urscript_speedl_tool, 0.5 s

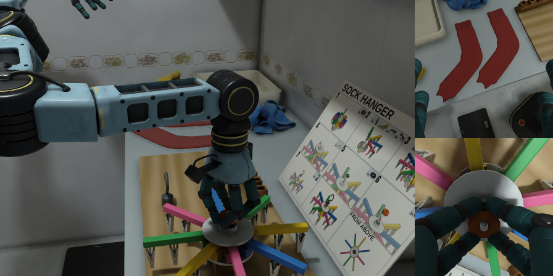R 35 414 591, 0 100 0, -71 0 71, 2, tips 19 -9 130, 19 9 130, -19 12 130, -19 -11 130. L -329 135 1270, 68 73 -3, -14 9 -99, 112, tips 19 66 131, 19 -66 131, -19 -66 131, -19 66 131. Base. Camera 1339, 0 41 91, 100 0 0

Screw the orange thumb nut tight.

speedl(in_tool([0.000, 0.001, 0.000, 0.00, 0.00, 2.14]), a=5) # right
rq_move(255) # right
set_thumb([0.000, 0.000, 0.000]) # right
set_index([0.000, 0.000, 0.000]) # right
set_middle([0.000, 0.000, 0.000]) # right
set_ring([0.000, 0.000, 0.000]) # right
speedl(in_tool([0.000, 0.000, 0.000, 0.00, 0.00, 0.00]), a=5) # left
rq_move(0) # left
set_thumb([0.000, 0.000, 0.000]) # left
set_index([0.000, 0.000, 0.000]) # left
set_middle([0.000, 0.000, 0.000]) # left
set_ring([0.000, 0.000, 0.000]) # left
set_base([0.000, 0.000, 0.000])
